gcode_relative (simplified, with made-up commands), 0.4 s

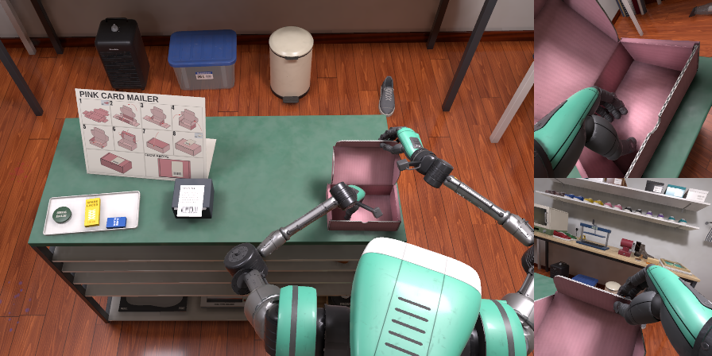R 658 -36 1053, 39 52 -76, 87 5 48, 0, tips 18 42 124, 22 58 126, 4 56 126, -13 55 123, -29 54 110. L 525 39 860, -9 5 -99, -89 44 11, 41, tips 15 -19 124, 21 -75 125, 5 -75 125, -12 -76 121, -27 -78 109. Base. Camera -267 216 2237, 55 6 -83, 8 -100 -2

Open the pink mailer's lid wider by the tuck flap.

T1 G91 G1 X-0.5 Y0.8 Z0.3 A0.4 B0.2 C0.3 S6.8
T1 M100 (thumb) 0.1 -6.2 0.5
T1 M100 (index) 0.0 5.7 0.2
T1 M100 (middle) -0.1 5.4 0.3
T1 M100 (ring) -0.1 5.5 0.3
T1 M100 (little) 0.0 6.2 0.1
T2 G91 G1 X0.0 Y0.0 Z0.0 A0.0 B0.0 C0.0 S46.0
